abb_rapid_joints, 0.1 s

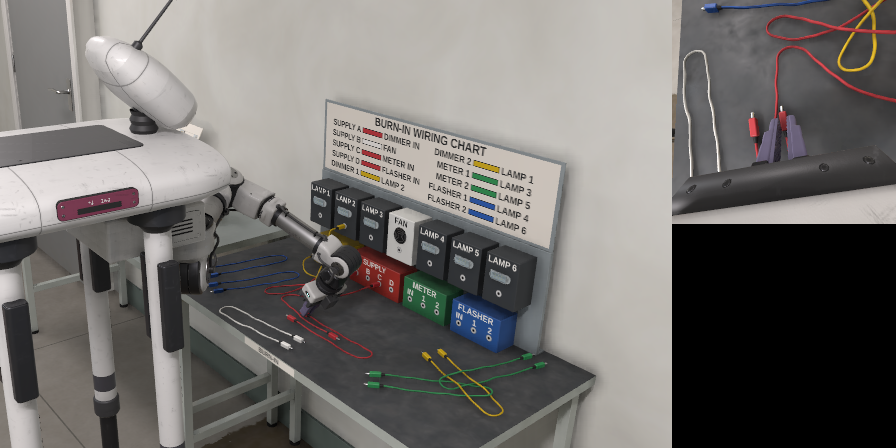R joints -49 103 109 121 -80 -101 -162, 643 81 21, -3 58 -81, 100 4 -1, 10. Torso joints 594. Camera -460 -1277 922, 62 70 -35, 76 -65 4
MoveAbsJ [-49.3,102.6,109.4,120.5,-80.4,-101.2,-161.8], vmax, fine, tool0;
g_MoveTo 10.0;
Set_torso [594.1];

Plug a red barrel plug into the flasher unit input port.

MoveAbsJ [-49.5,102.9,109.0,120.8,-80.8,-101.4,-161.8], vmax, fine, tool0;
g_MoveTo 0.0;
